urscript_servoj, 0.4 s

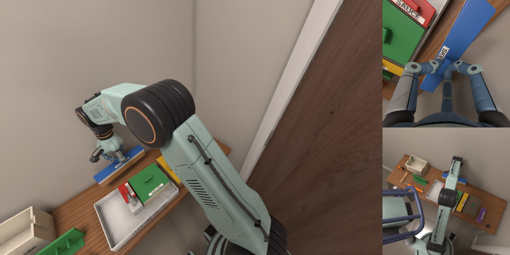R joints -12 28 79 -2 64 5, 535 118 126, -1 1 -100, 99 13 -1, 6, tips 0 -16 145, 6 7 142, -5 7 142. Torso joints 238. Base. Head -45 40. Camera 34 150 635, 54 -54 -65, -71 -70 0
servoj([-0.2135, 0.4833, 1.3860, -0.0301, 1.1151, 0.0902])
rq_move(245)
set_thumb([0.000, -0.016, 0.145])
set_index([0.006, 0.007, 0.142])
set_middle([-0.005, 0.007, 0.142])
set_torso([0.238])
set_base([0.000, 0.000, 0.0000])
set_head([-0.7927, 0.7038])

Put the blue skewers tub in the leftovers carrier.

servoj([-0.2322, 0.3501, 1.3689, -0.0344, 1.2676, -0.1153])
rq_move(238)
set_thumb([0.000, 0.006, 0.131])
set_index([-0.014, -0.008, 0.125])
set_middle([0.014, -0.008, 0.125])
set_base([0.000, 0.000, -0.0001])
